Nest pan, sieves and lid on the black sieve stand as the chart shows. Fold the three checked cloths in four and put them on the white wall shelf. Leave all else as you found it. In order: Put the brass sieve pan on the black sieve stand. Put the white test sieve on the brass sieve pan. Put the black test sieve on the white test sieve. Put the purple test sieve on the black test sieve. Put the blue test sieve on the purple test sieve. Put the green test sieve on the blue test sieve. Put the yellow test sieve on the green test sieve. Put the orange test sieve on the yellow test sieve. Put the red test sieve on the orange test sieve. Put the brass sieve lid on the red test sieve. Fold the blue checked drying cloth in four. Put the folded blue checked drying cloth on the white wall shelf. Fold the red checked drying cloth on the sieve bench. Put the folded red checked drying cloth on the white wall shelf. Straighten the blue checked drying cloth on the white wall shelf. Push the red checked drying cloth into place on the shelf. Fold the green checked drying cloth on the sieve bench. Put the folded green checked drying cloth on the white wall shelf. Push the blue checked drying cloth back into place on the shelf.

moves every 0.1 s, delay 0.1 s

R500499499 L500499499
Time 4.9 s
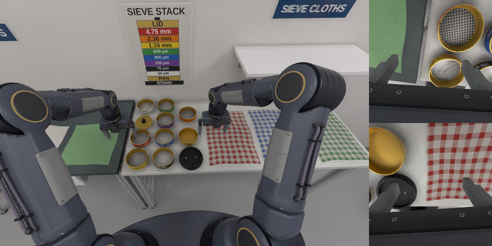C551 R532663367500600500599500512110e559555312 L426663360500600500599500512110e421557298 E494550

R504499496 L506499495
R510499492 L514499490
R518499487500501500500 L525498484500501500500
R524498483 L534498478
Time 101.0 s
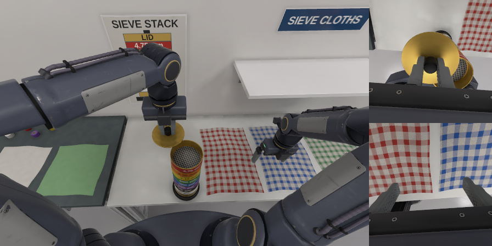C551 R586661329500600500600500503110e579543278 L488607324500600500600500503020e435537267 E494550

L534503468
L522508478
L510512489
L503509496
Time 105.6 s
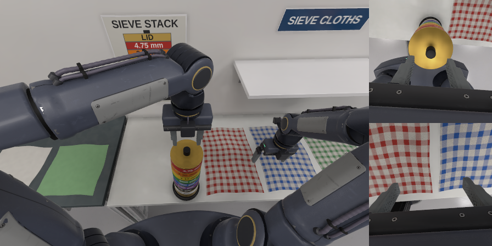C551 R586661329500600500600500503110e579543278 L501602313500600500600500503054e439536265 E494550

E468492
E435484
E407478
E394475
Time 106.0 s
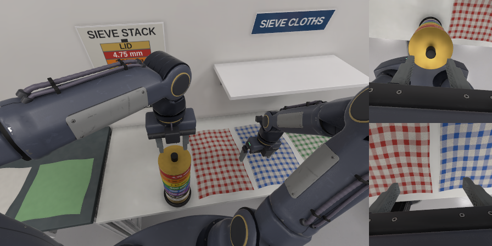C548 R568662341500600500598500520110e570544290 L487603311500600500598500520054e433537255 E484548

E403477
L500499498 E430483
hold
hold
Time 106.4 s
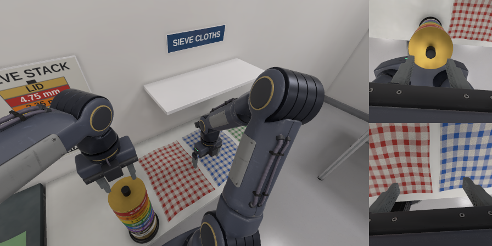C543 R520664358500600500583500555110e541546311 L457605300500600500583500555054e429539227 E462542

hold
hold
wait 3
B500498500
B499492499
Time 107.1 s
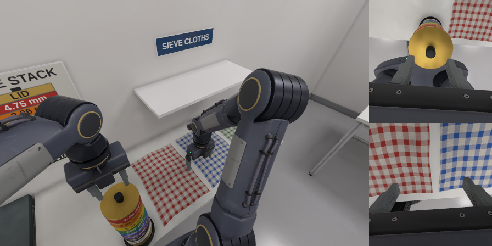C543 R516664359500600500581500558110e539546313 L454605298500600500581500558054e429539224 E460542

B498484499
B497476498
B496468497
B495461497
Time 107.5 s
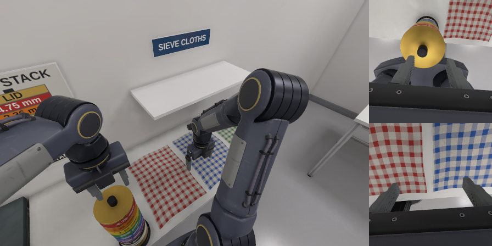C543 R516664359500600500581500558110e539546313 L455605298500600500581500558054e429539225 E460542

B494455497
B494449496
B493443495
B492440495
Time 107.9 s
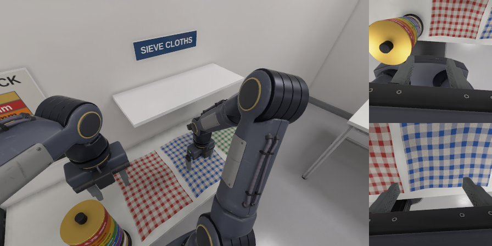C543 R516664359500600500581500558110e539546313 L455605298500600500581500558054e429539225 E460542

B492435495
B492433495
B491432495
B491431494
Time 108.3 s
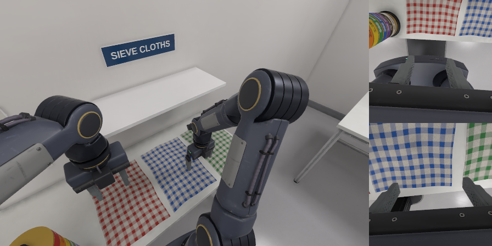C543 R516664359500600500581500558110e539546312 L455605298500600500581500558054e429539224 E460542

B491431494
B491431495
B492434495
B492438495
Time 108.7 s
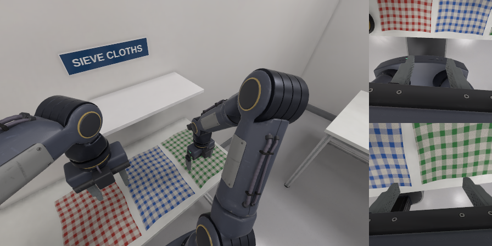C543 R516664359500600500581500558110e538546312 L454605298500600500581500558054e428539224 E460542

B493443495
B493447496
B494452496
B494456497
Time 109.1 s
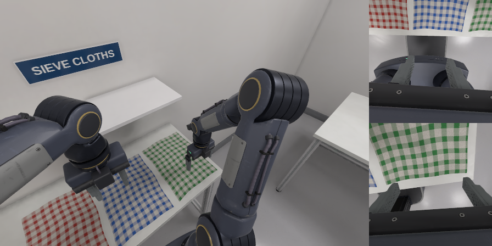C543 R516664359500600500581500558110e538546312 L454605298500600500581500558054e428539224 E460542

B496465497
B497471498
B497480498
B498488499
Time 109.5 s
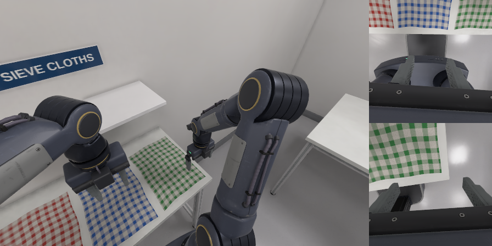C543 R516664359500600500581500558110e538546312 L454605298500600500581500558054e428539224 E460542

hold
hold
hold
E510503
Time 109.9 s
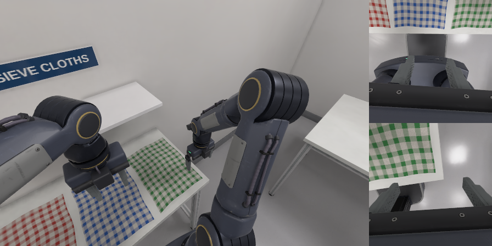C543 R516664359500600500581500558110e538546312 L454605298500600500581500558054e428539224 E460542

E535509
E568517
E597524
E613528
